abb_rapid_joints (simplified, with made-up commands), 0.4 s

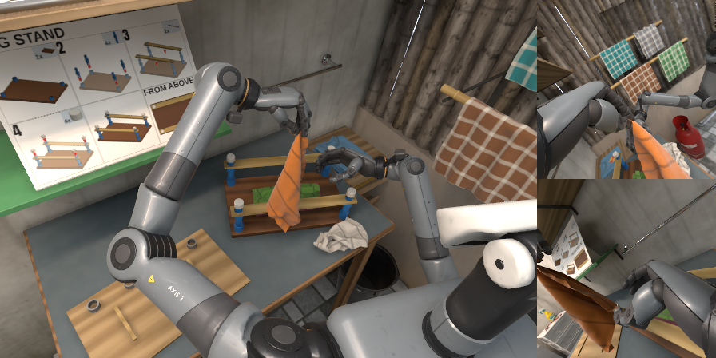R joints 18 12 6 110 80 -74 34, 568 -79 1063, -23 95 -20, 97 25 5, 45, tips 17 16 123, 26 77 125, 6 77 125, -15 77 121. L joints 66 52 -24 95 126 -76 -27, 533 34 1243, -15 -47 -87, -4 88 -47, 0, tips 12 -45 123, 24 -51 124, 6 -53 128, -13 -48 121. Torso joints 655. Base. Camera -51 303 1730, 66 -23 -71, -27 -96 7
T_ROB_R: MoveAbsJ [17.6,12.4,6.3,110.5,80.0,-74.0,33.9], v10, fine, tool0;
T_ROB_R: g_MoveTo 44.6;
T_ROB_R: Set_thumb [16.8,16.1,123.4];
T_ROB_R: Set_index [26.3,77.3,124.8];
T_ROB_R: Set_middle [5.6,77.1,124.7];
T_ROB_R: Set_ring [-15.3,76.9,120.7];
T_ROB_L: MoveAbsJ [66.2,52.3,-24.3,94.9,126.5,-76.3,-26.9], v10, fine, tool0;
T_ROB_L: g_MoveTo 0.0;
T_ROB_L: Set_thumb [12.4,-44.6,123.2];
T_ROB_L: Set_index [23.8,-50.8,124.4];
T_ROB_L: Set_middle [5.6,-53.4,127.6];
T_ROB_L: Set_ring [-12.6,-47.6,120.7];
Set_torso [654.7];
Set_base [0.0,0.0,0.0];

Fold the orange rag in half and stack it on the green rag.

T_ROB_R: MoveAbsJ [23.5,14.0,5.6,102.9,87.0,-80.5,28.1], v80, fine, tool0;
T_ROB_R: Set_thumb [16.7,16.2,123.4];
T_ROB_R: Set_index [26.2,77.9,124.8];
T_ROB_R: Set_ring [-15.5,77.0,120.7];
T_ROB_L: MoveAbsJ [67.1,48.7,-23.2,90.6,131.2,-85.1,-32.7], v50, fine, tool0;
T_ROB_L: Set_thumb [21.4,-74.2,108.7];
T_ROB_L: Set_index [22.9,-34.4,116.9];
T_ROB_L: Set_middle [5.6,-38.0,120.0];
T_ROB_L: Set_ring [-13.0,-48.1,121.2];
